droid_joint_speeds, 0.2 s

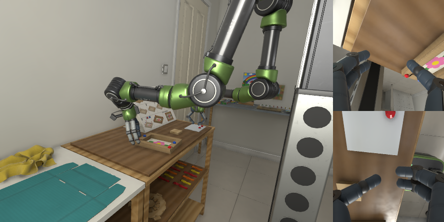R joints 24 -10 96 28 -57 133, 435 -333 847, -1 0 -100, -97 -24 0, 23, tips 0 -21 130, 12 20 130, -12 20 131. L joints 9 8 82 43 -90 118, 487 195 894, -26 -16 -95, 51 -86 0, 66, tips 0 42 146, 12 -41 147, -12 -41 147. Torso joints 764. Base. Camera -34 796 1195, 52 -83 -22, -84 -54 6

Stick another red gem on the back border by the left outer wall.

[0.48, 0.29, -0.42, 0.12, 0.08, -0.17, 0.82, 0.000, 0.000, 0.000, 0.000, 0.000, 0.000, 0.000, 0.000, 0.000, 0.00, 0.00, 0.00, 0.00, 0.00, 0.00, 0.48, 0.000, 0.000, 0.000, 0.000, 0.000, 0.000, 0.000, 0.000, 0.000, 0.000, 0.000, 0.000, 0.00]
